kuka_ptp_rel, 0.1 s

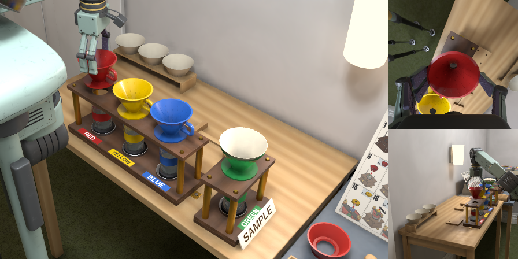R joints -90 111 51 122 50 108 19, 505 111 258, 0 0 -100, 90 43 0, 101. Torso joints 603. Base. Camera -180 -765 906, 62 48 -62, 65 -76 6

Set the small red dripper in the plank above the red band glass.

PTP_REL {A1 0.02, A2 -0.16, A3 0.21, A4 0.26, A5 0.19, A6 -0.18, A7 -0.08}
GRIP(96.0)
